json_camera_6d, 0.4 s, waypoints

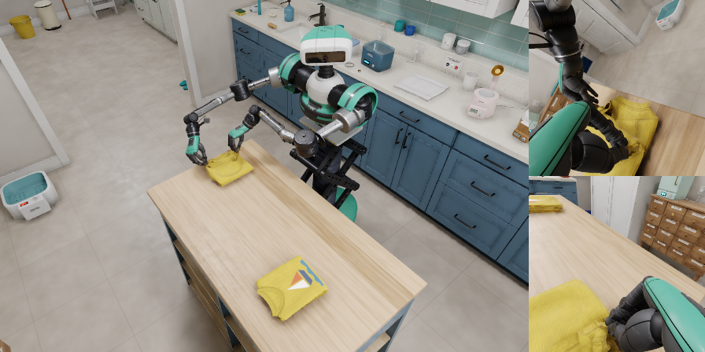R -286 -66 1730, 48 74 48, -36 66 -66, 0, tips 14 41 123, 21 47 125, 3 48 126, -13 47 121, -28 49 109. L -140 -137 1791, -1 88 48, 99 -6 14, 0, tips 17 -39 125, 22 -52 126, 9 -52 125, -12 -47 122, -28 -49 109. Base. Camera 1200, -5 -72 -69
{"right": {"position": [-0.286, -0.066, 1.730], "rotation": [0.803, -0.146, -0.578, -0.355, 0.662, -0.660], "gripper": 0.000, "thumb": [0.014, 0.041, 0.123], "index": [0.021, 0.047, 0.125], "middle": [0.003, 0.048, 0.126], "ring": [-0.013, 0.047, 0.121], "little": [-0.028, 0.049, 0.109]}, "left": {"position": [-0.140, -0.137, 1.791], "rotation": [-0.151, -0.473, 0.868, 0.988, -0.061, 0.138], "gripper": 0.000, "thumb": [0.017, -0.039, 0.125], "index": [0.022, -0.052, 0.126], "middle": [0.009, -0.052, 0.125], "ring": [-0.012, -0.047, 0.122], "little": [-0.028, -0.049, 0.109]}, "base": [0.000, 0.000, 0.000]}

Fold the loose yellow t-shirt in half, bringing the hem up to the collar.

{"right": {"position": [-0.290, -0.065, 1.740], "rotation": [0.803, -0.145, -0.578, -0.356, 0.662, -0.660], "gripper": 0.000, "thumb": [0.022, 0.083, 0.095], "index": [0.017, 0.022, 0.110], "middle": [0.006, 0.033, 0.117], "ring": [-0.013, 0.048, 0.122], "little": [-0.028, 0.049, 0.109]}, "left": {"position": [-0.140, -0.133, 1.797], "rotation": [-0.150, -0.473, 0.868, 0.989, -0.060, 0.139], "gripper": 0.000, "thumb": [0.023, -0.088, 0.093], "index": [0.018, -0.022, 0.109], "middle": [0.005, -0.038, 0.118], "ring": [-0.012, -0.048, 0.122], "little": [-0.027, -0.049, 0.109]}, "base": [0.000, 0.000, 0.000]}
